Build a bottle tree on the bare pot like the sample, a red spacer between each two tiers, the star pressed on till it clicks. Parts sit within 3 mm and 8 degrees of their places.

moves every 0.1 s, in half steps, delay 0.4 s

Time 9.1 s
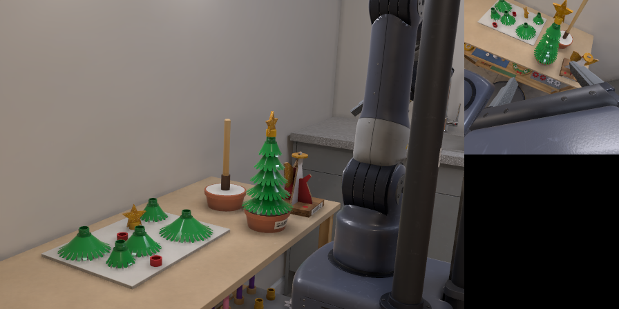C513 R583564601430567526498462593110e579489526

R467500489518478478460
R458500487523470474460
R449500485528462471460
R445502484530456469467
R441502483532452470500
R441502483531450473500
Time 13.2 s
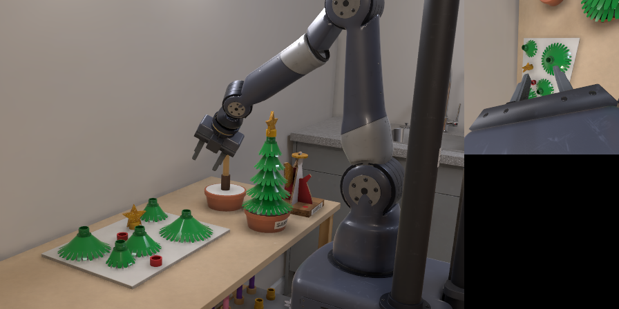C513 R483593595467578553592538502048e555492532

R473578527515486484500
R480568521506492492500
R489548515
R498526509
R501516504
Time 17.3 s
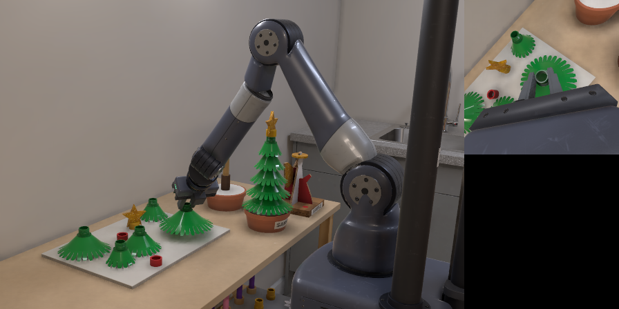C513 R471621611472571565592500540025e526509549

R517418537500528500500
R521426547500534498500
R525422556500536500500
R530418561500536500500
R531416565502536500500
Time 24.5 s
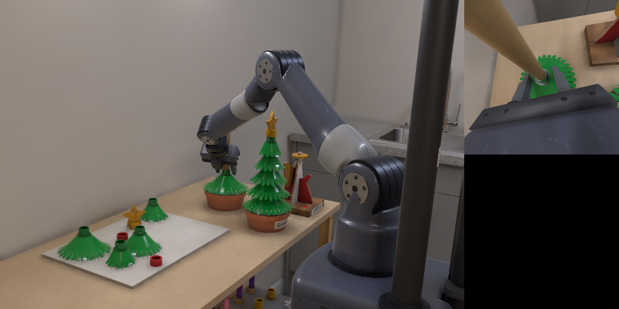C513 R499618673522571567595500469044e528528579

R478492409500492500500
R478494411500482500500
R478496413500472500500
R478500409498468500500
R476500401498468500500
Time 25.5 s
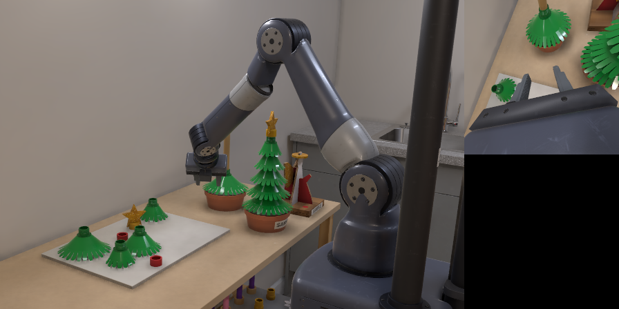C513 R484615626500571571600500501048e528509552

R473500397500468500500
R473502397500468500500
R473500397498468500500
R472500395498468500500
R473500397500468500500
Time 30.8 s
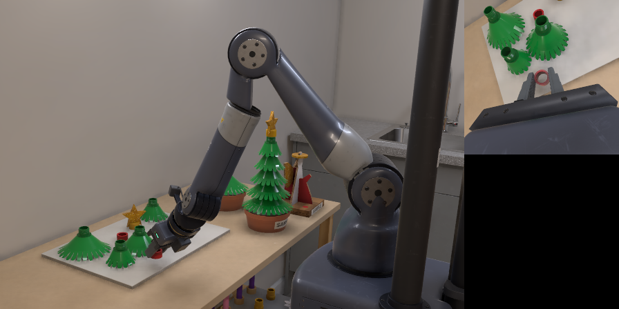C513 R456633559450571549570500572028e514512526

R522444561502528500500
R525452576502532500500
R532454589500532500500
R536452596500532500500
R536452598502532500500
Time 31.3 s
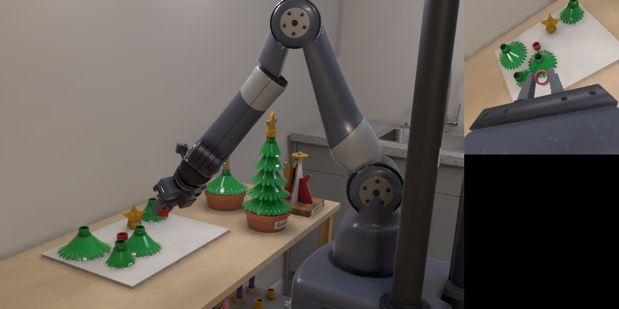C513 R460611570455571554577500564028e532500528

R534452599502530500500
R535452601500530500500
R534454597500530500500
R534452597502530500500
R534454595502530500500
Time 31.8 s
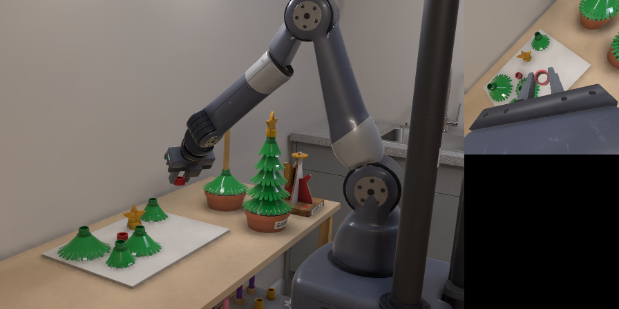C513 R470598596473571565592500539028e540497534

R536454596502530500500
R536454596502530500500
R536454596502530500500
R536452596502530500500
R536454596502530500500
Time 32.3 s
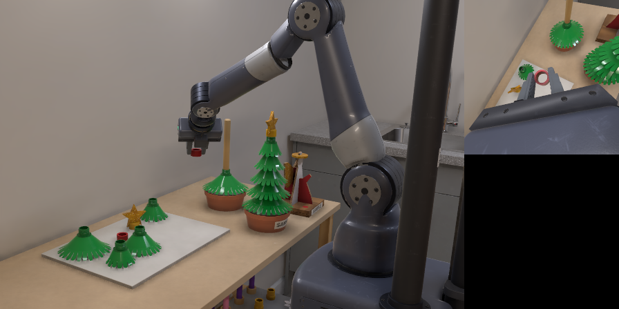C513 R480586622492571570599500511028e542498541

R536454595500530500500
R532458589500530500500
R531464585502526500500
R531472583502518500500
R531482583502510502500
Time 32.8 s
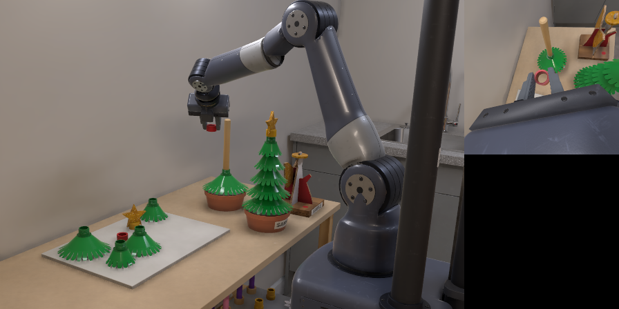C513 R490574648512571569599500483028e539502552

R528490580
R521504559
R514514534
R507514515
R503510503
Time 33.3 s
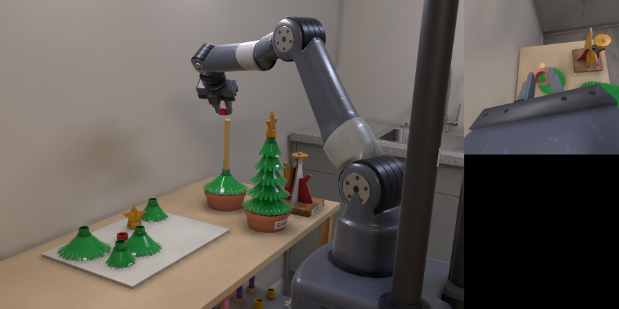C513 R498567671522571567595500468028e537511566

R502506498
hold
hold
hold
hold
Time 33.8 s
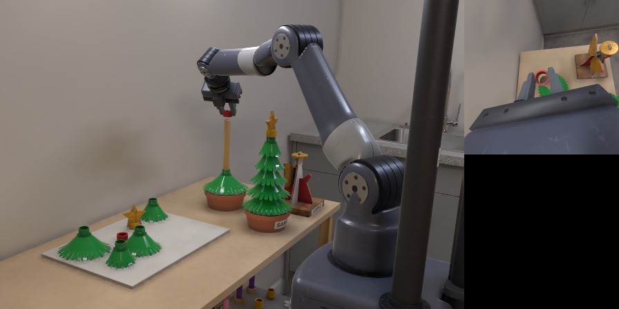C513 R500571675522571567595500469028e536514569

hold
hold
R503498495
hold
R502498498
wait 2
R502504500
R500508500
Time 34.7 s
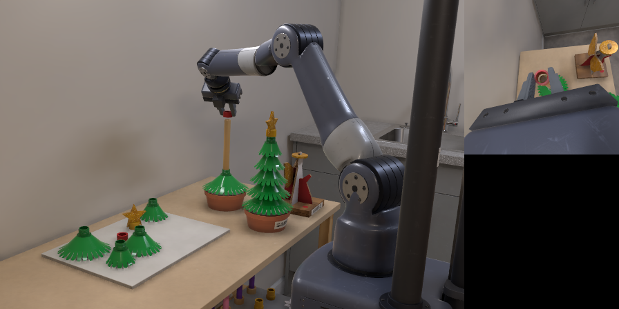C513 R500571675522571567595500469028e536513569

R502514500
R502520498
R502528498
R502538498
R502550498
R502560498
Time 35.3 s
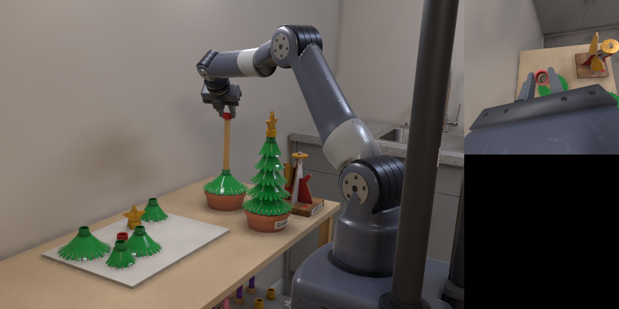C513 R500574675522571567595500469028e536514570

R502566498
R502566498
R502566498
R502568498
R501568496
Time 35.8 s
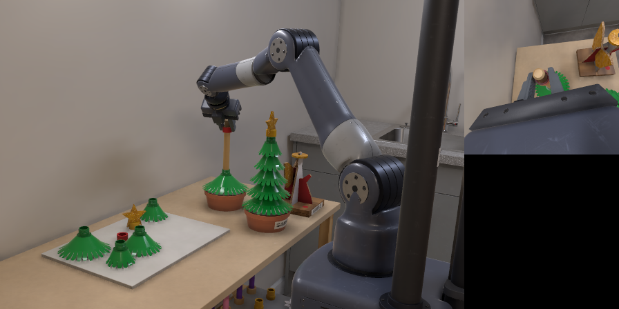C513 R500587675522571567595500469028e534517572

R501562496
R501550496
R502538498
R501526496
R501514496
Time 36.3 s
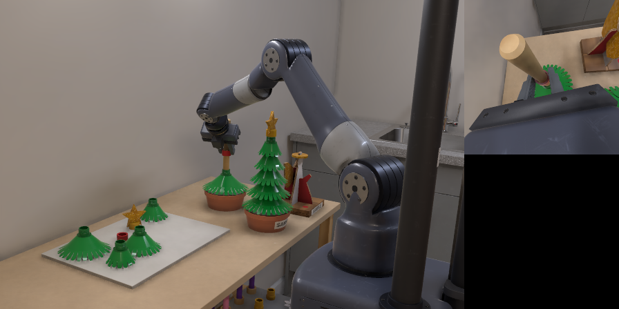C513 R500605675522570568595500469028e530524577

R501506496
hold
hold
R501500496498500500516
hold
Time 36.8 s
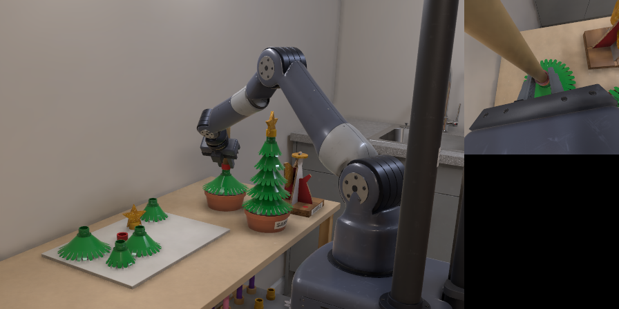C513 R500614675522570567595500469028e529527579

hold
hold
hold
hold
hold
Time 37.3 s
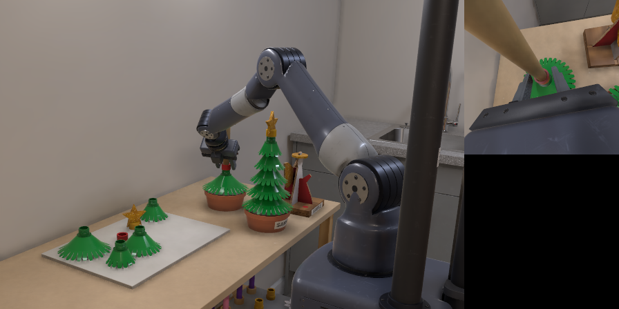C513 R500614675522571567595500469044e529527578

R497494478
R490490453
R478488429
R469486415500500500504
R461488410500494500500
R456490415500488500500
R447492418500480500500
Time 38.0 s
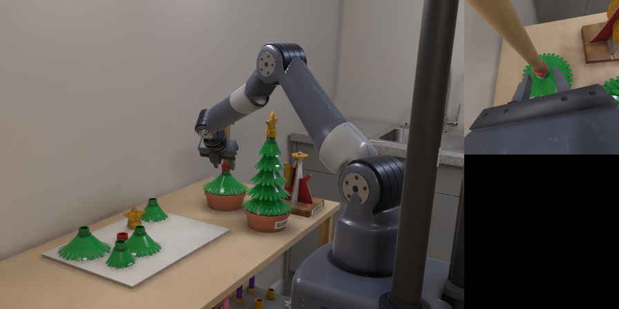C513 R497612666522571567595500469044e528523574

R437492420500472500500
R430492417500468500500
R428494416500468500500
R427494414498470500500
R427494414498470500500
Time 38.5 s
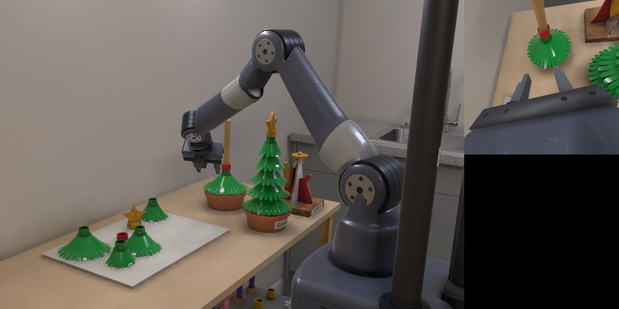C513 R482610644512570570599500483048e525515560

R427492414500468500500
R427494414500468500500
R428494416500470500500
R428494416498470500500
R427492414498470500500
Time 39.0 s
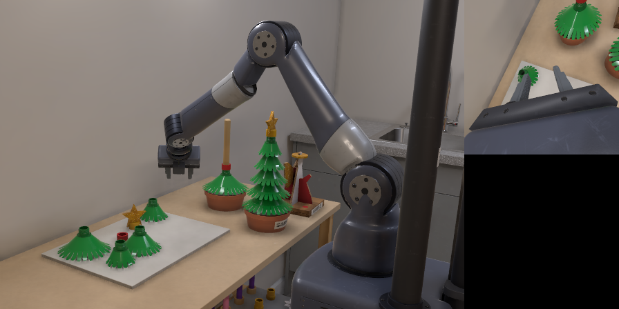C513 R461608621491571570599500513048e521512548

R427492412500468502500
R430494415500470502500
R427494414498470500500
R427494414498468500500
R431496419500466500500
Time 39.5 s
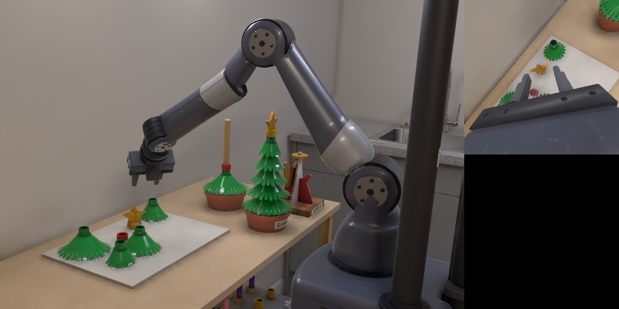C513 R440607598472570565592500540048e518511538

R440504432500468500500
R450516450500472500500
R454540467498484502500
R456560479
R472560494
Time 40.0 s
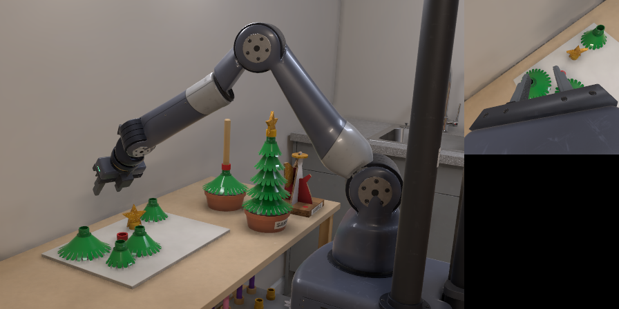C513 R420607576454571554576499565048e513514531

R486544503
R495524507
R499514504
hold
hold
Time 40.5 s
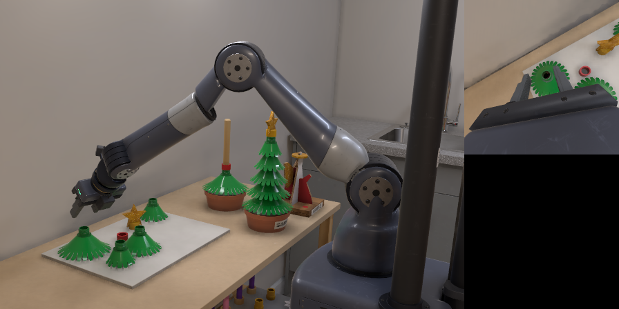C513 R410620572450571550571500570048e503524531

hold
hold
hold
R505498503
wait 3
R503512505
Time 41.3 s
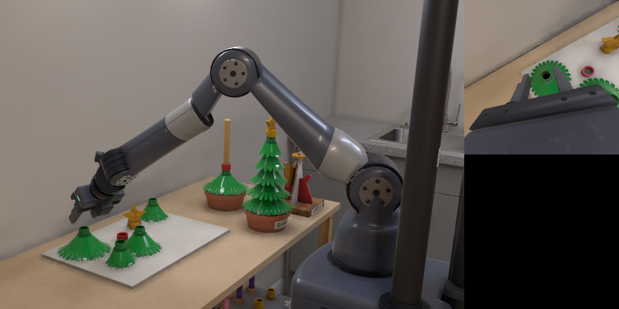C513 R410622572450571550571500570048e502526531

R503526512
R499534513
R498534509
R497528507
R499516504
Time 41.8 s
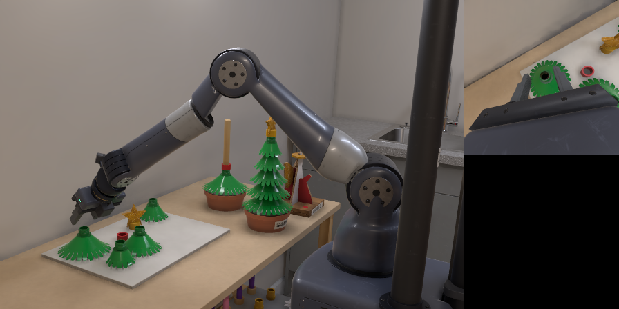C513 R410625574450571550571500570048e501527532

R500506502
hold
hold
R502498500500500500460
R502498500500500500460
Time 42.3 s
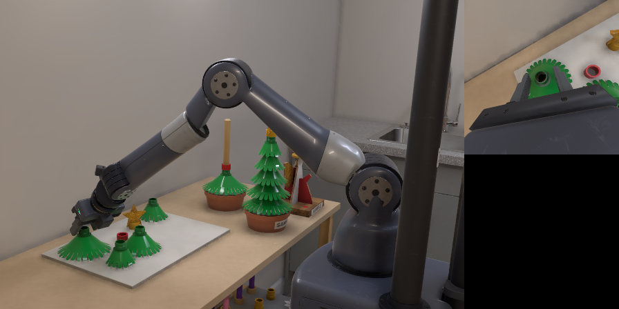C513 R409631576450571550571500570048e498532534

R502498500500500500460
R504496501500500500465
hold
hold
R502498500
hold
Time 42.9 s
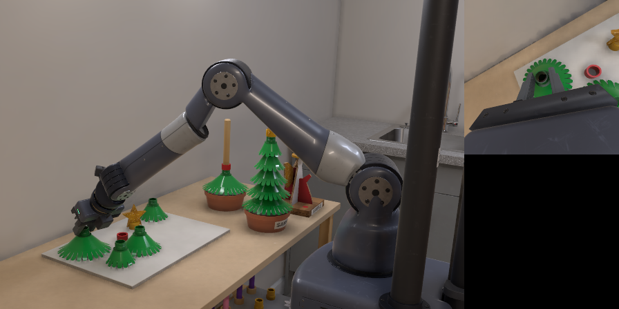C513 R409631575450571550571500570026e498532534

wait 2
R502476502
R502450502
R505426503
R508410508
R519402520
R530406532500502500500
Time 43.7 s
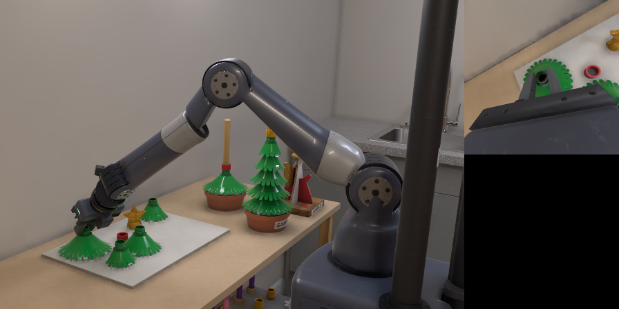C513 R409628575450571550571500570025e500529533

R538424541500514500500
R543442546500526500500
R552450558502530500500
R563452570502532500500
R570452576500532500500
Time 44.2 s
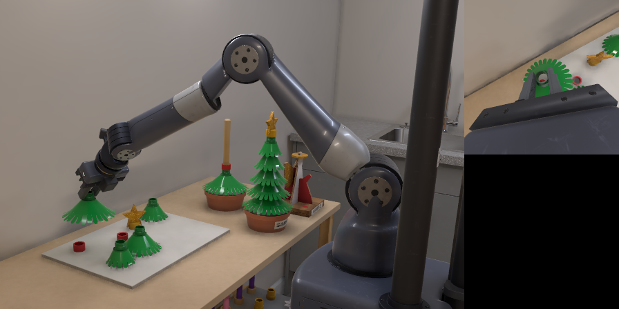C513 R414604580451571551572500569025e511516534

R570452576500530500500
R570452576500530500500
R570452576500532500500
R570452575500530500500
R570450575502530500500
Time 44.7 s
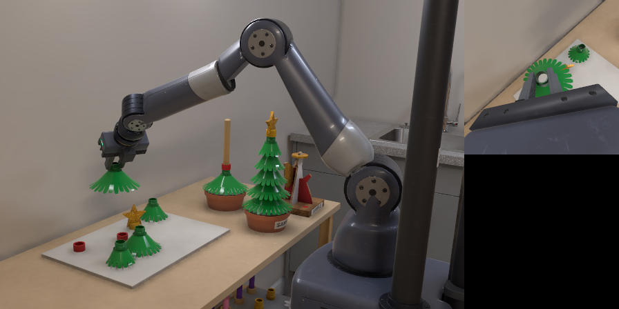C513 R430591597467571562589500546025e520509538

R570450576502530500500
R570452576500532500500
R570452575500530500500
R570452573502530500500
R572452574502530500500
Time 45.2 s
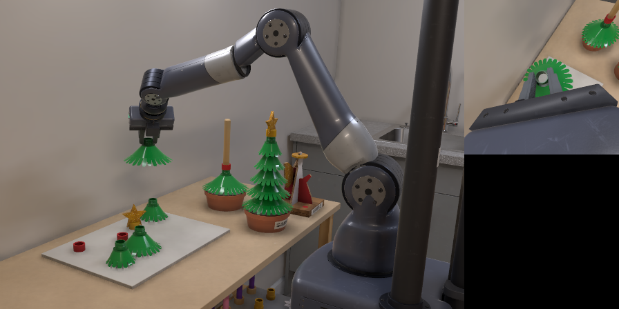C513 R449578617486571569598500519025e528505543

R570454576500530498500
R568454573500532498500
R567456571502530500500
R565464571502524500500
R563474572500516500500
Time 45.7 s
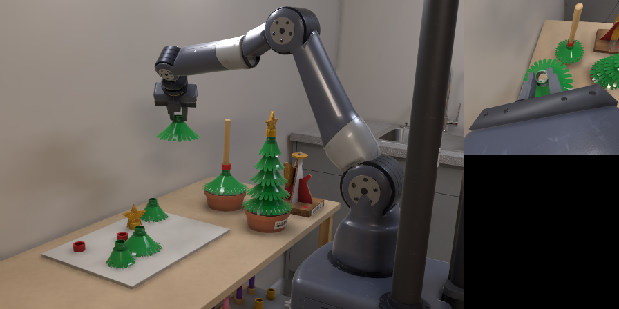C513 R468566637506571570600500491025e532505550

R563484578500508500500
R562492583
R559500581
R553512570
R537534547
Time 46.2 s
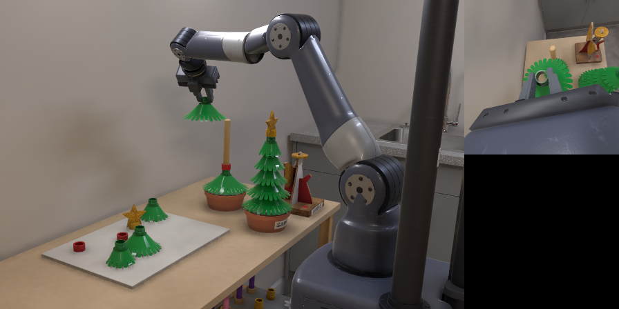C513 R486556657522571567595500470025e534509560

R520550524
R508550508
R504540499
R503528497
R502516498
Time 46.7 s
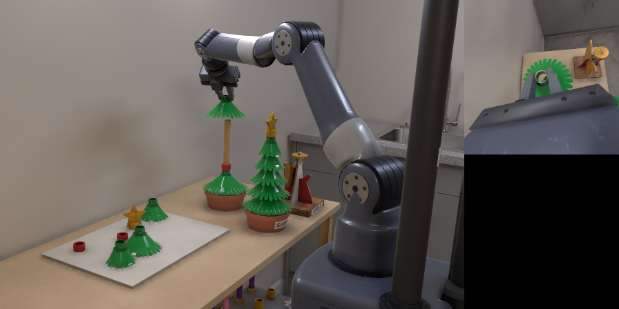C513 R499561675522571567595500469025e537513568

hold
hold
hold
hold
hold
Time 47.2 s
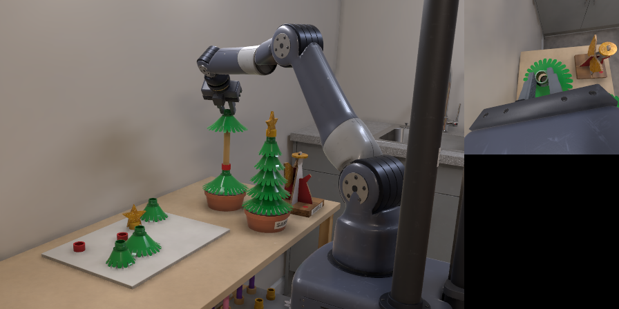C513 R500570675522571567595499469025e536513569

R502498498
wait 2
R502498498
hold
R502500498
R502504500
R502510500
R504516499
R504522499
R502532498
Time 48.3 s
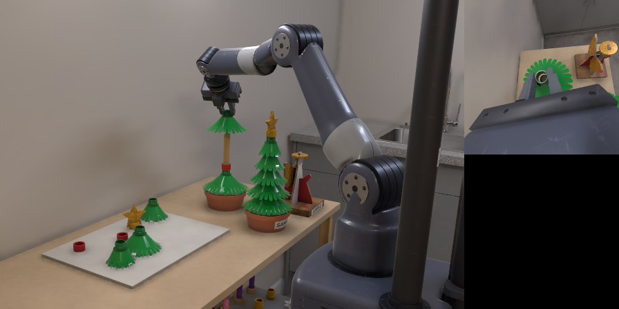C513 R500570675522571567595500470025e536513569

R502542498
R502554498
R502564498
R502572498
R502572498
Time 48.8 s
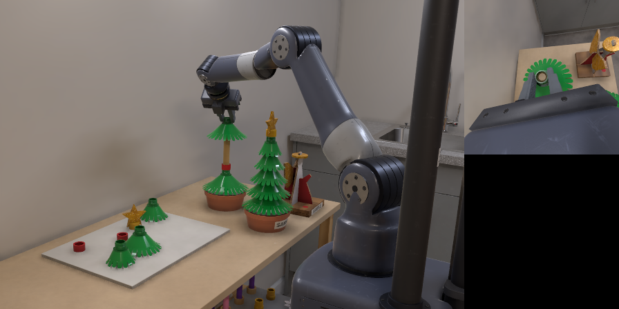C513 R500578675522571567595499469025e535515570

R502570498
R502568498
R502556498
R502542498
R502528498
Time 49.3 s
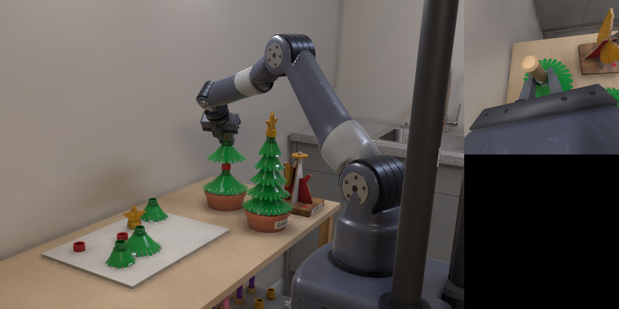C513 R500598675522571567595499469025e532520574

R502518498
hold
hold
R502500498500502500519
hold
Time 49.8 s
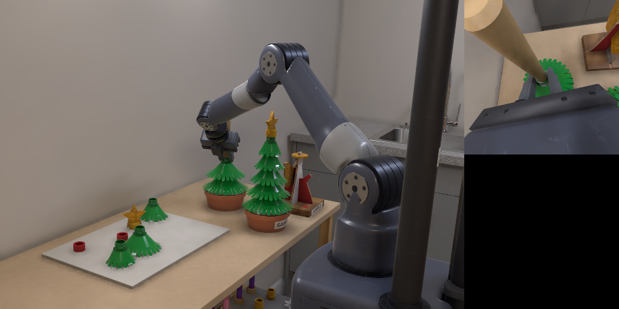C513 R500609675522571567595499469025e530525577

R502498498
hold
hold
hold
R495494479
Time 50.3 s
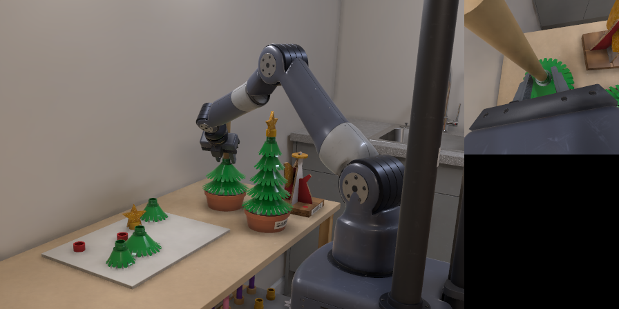C513 R500609675522571567595500469044e530525577

R488490454
R478488427
R470488412500498500504
R461490410498494500500
R452496414496488501500
R443504420494478499500
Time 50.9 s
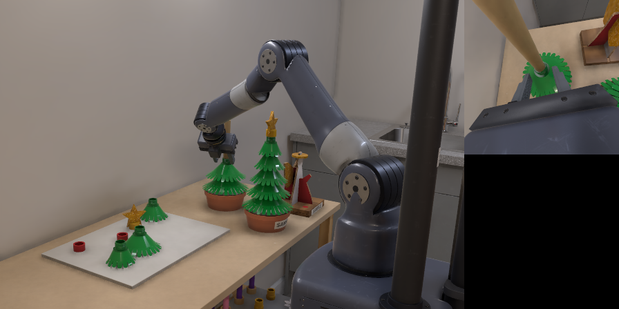C513 R497608666522570567595500469044e529521572

R435506420493470497500
R430508417493470497500
R426508416494470499500
R426508416494470499500
R425510414492470500500
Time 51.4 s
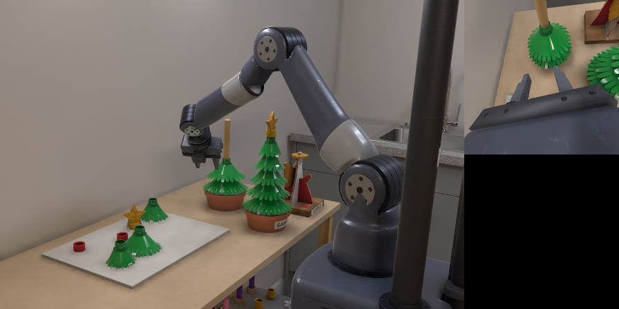C513 R482607644512573568599498484048e526514560

R425510414491470498500
R423508415493468497500
R426508416494470499500
R425510414494470499500
R425510414494468499500
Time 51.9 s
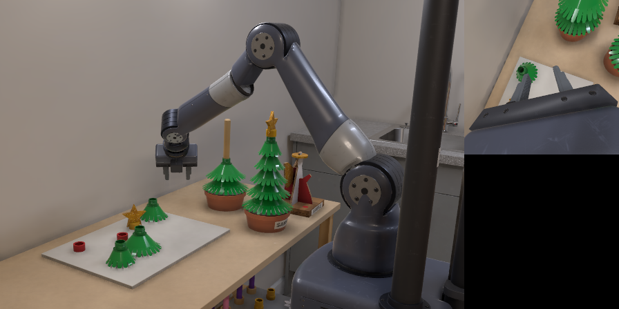C513 R460610621494577564599497513048e520513550

R425508414492470500500
R426508418492470500500
R426510416494470499500
R428510418494468499500
R431510419492468500500
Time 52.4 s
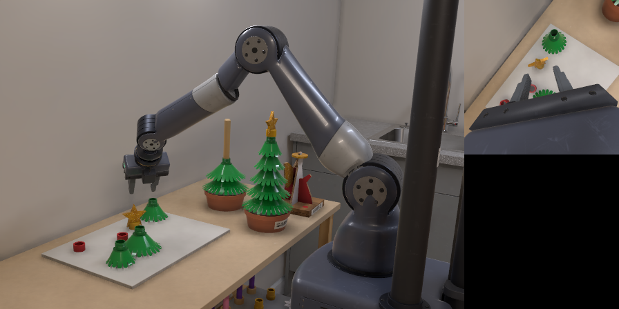C513 R438613598478581555591497541048e514515542

R439516436492470500500
R448526452494474499500
R454548469496484501500
R459566481
R472562494
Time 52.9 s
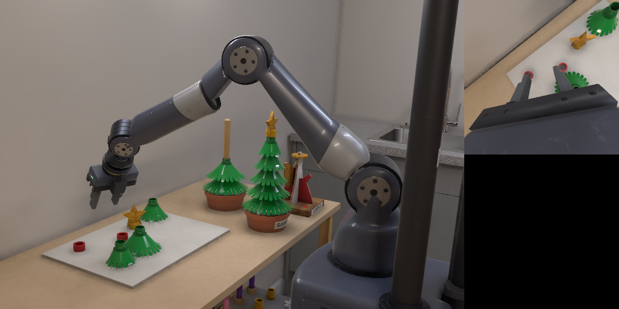C513 R418617577465584541576499565048e507521535

R486542503500500500500
R495524507
R499514504
hold
hold
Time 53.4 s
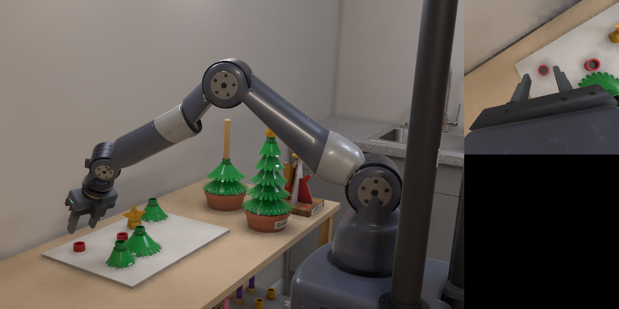C513 R408631573463585538571500571048e498534535

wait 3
R505498503
hold
R502498502
hold
hold
